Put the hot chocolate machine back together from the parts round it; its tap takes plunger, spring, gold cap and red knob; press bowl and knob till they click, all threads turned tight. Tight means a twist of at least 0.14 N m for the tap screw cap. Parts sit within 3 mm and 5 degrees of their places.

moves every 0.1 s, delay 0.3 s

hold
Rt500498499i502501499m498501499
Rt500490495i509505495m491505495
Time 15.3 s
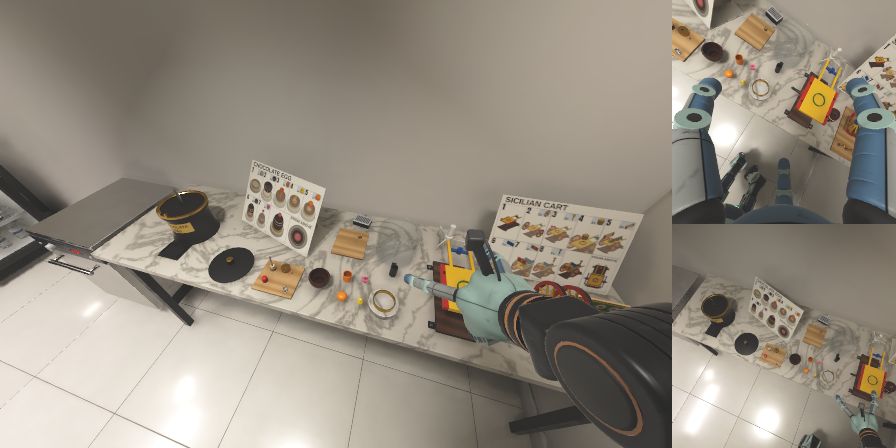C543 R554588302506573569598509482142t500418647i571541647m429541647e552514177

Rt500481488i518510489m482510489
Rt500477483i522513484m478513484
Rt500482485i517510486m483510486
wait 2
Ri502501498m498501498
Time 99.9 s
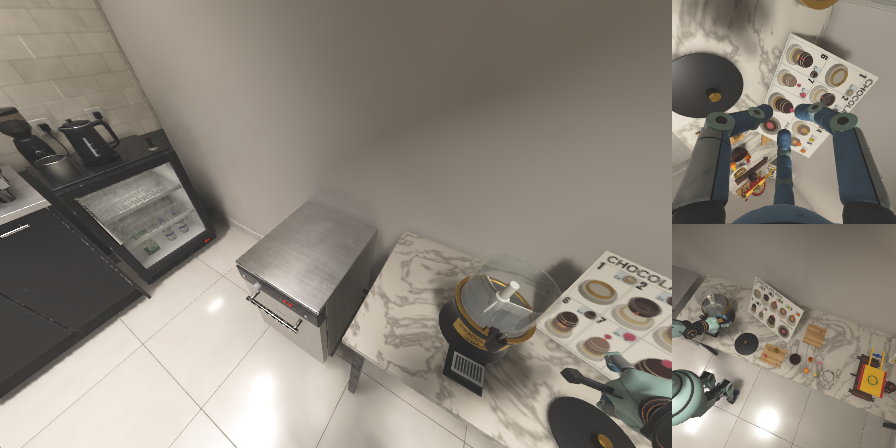C543 R640628274561566543559426531030t500477647i520511647m480512647e563514220

R542521463496515507500
R540521460495515513500
R538521459495516518500
R535520460495515521500
R533519463496513523500
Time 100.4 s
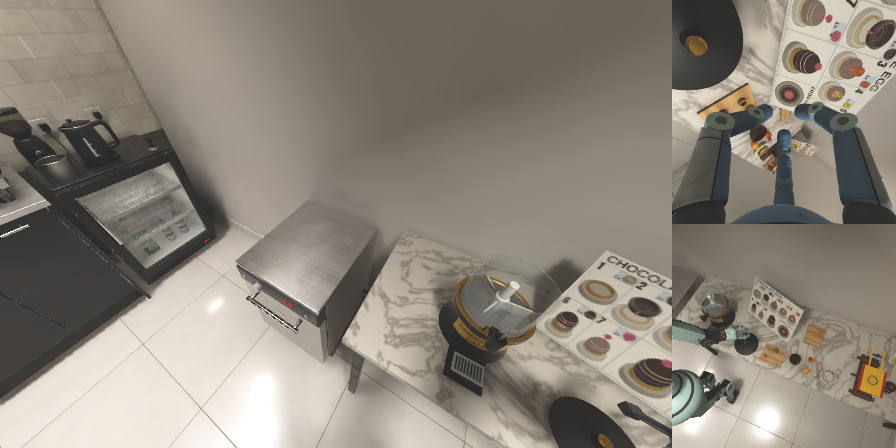C543 R667640253570568524567427513030t500477647i520511647m480512647e584522225

R532517464496512524500
R531517463497512524500
R529517465498511523500
R527518469499509521500
R525519471500508519500
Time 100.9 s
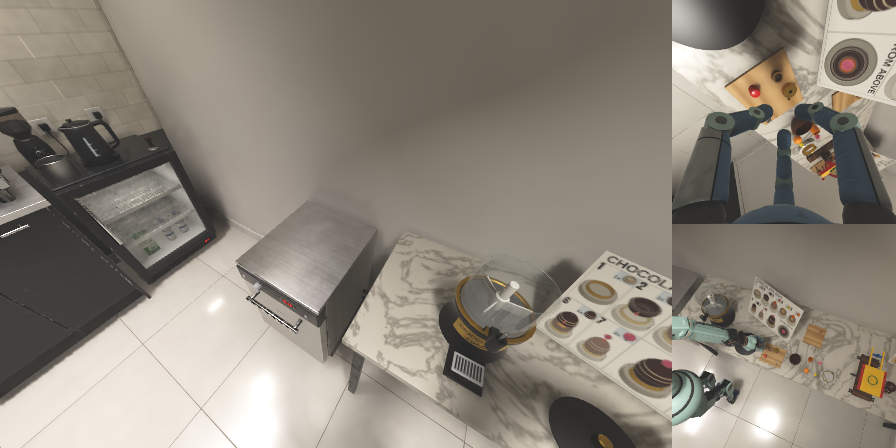C543 R685651231539592503592461497030t500477647i520511647m480512647e603532221

R523520473501507516500
R519522477501505511500
R514523484500503507500
R508520492
R503515497
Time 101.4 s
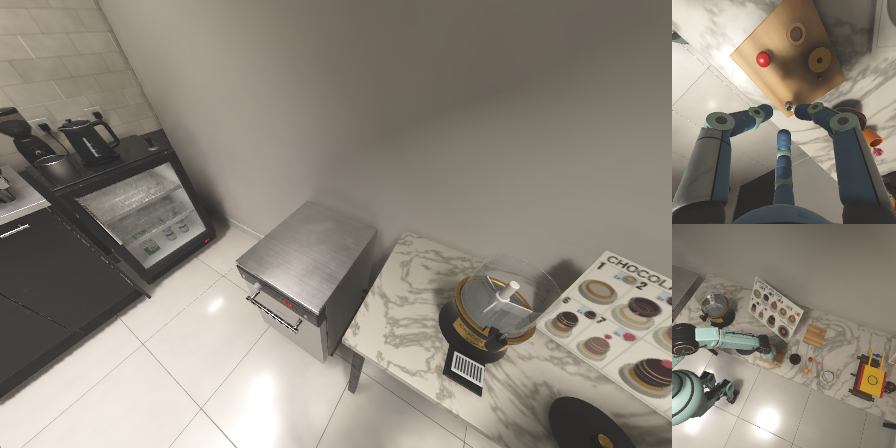C543 R697661215504600500598496482030t500477647i520511647m480512647e623553213

R500508500
hold
hold
hold
hold
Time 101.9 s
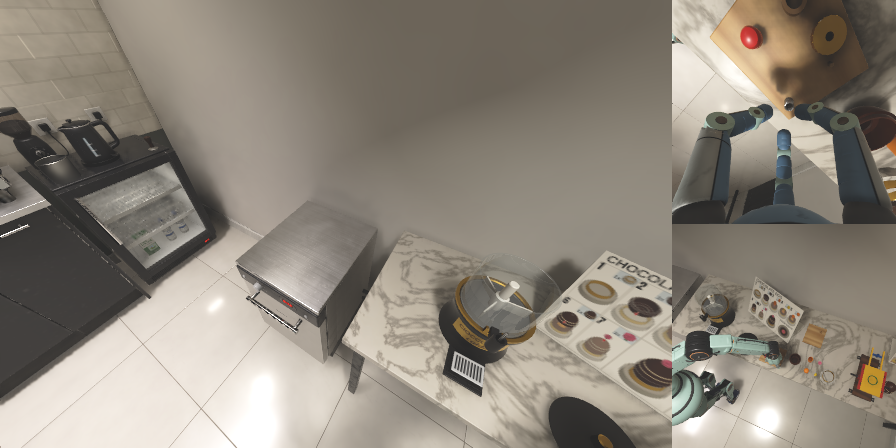C543 R700669211500600500598500480030t500477647i520511647m480512647e627560212

R503504501
R505509503
R505515503
R503517501
R500515500
R500510500
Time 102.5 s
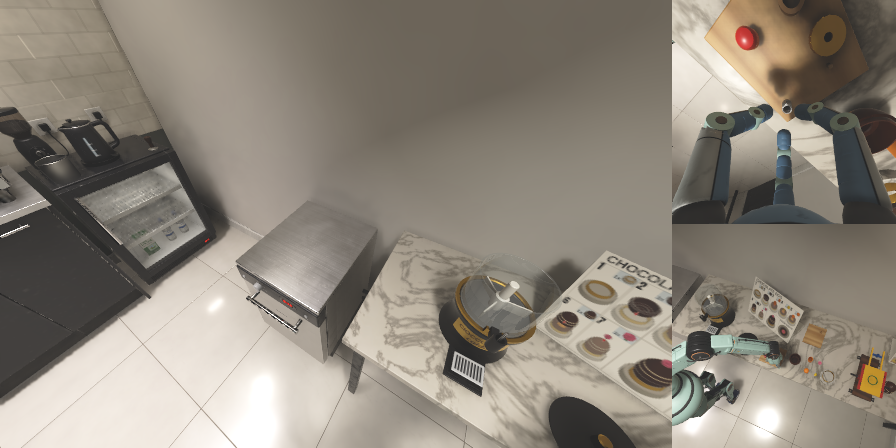C543 R702672212500600500598500480030t500477647i520511647m480512647e629563212

R500506500
hold
hold
Rt500505500i495497500m505497500
hold
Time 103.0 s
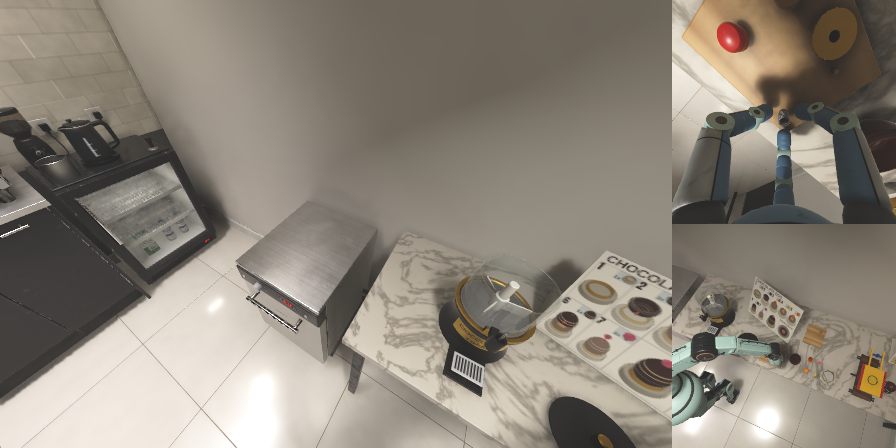C543 R702678212500600500598500480030t500477647i520511647m480512647e631566212

Rt500505500
Rt500505500i495497500m505497500
Rt500505500i495497500m505497500
Rt500505500i495497500m505497500
Rt500505500i495497500m505497500
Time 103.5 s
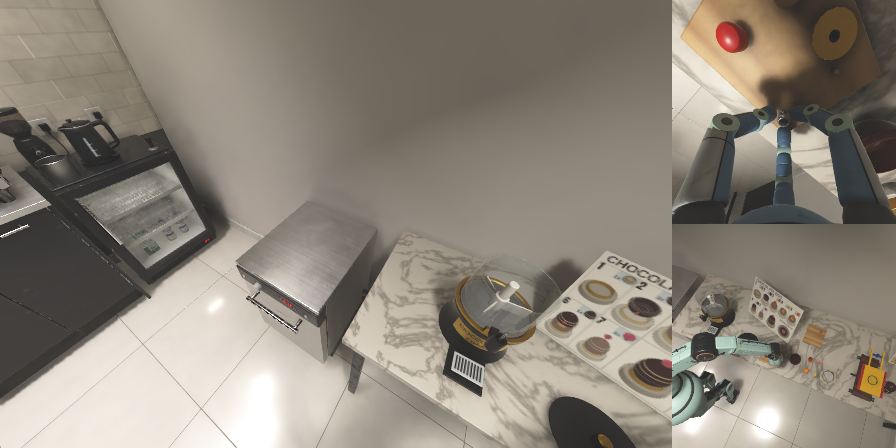C543 R702678212500600500598500480020t500482647i515509647m485509647e631566212

Rt500502499i496498498m504498498
Rt500506497i491495495m509495495
Rt500509495i486492491m514492491
Rt500511494i486492491m514492491
hold
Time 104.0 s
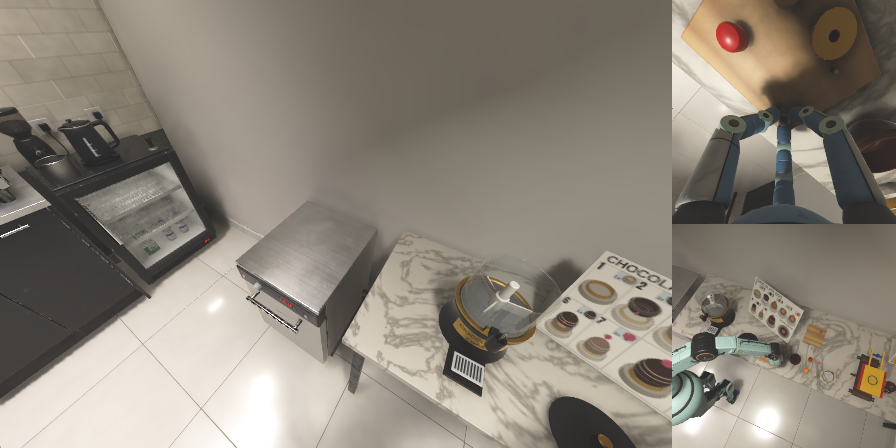C543 R702678212500600500598500480012t500486647i512507648m488507648e631566212

hold
R500491500
R499480501
R493469506500498500500
R484462512500496500500
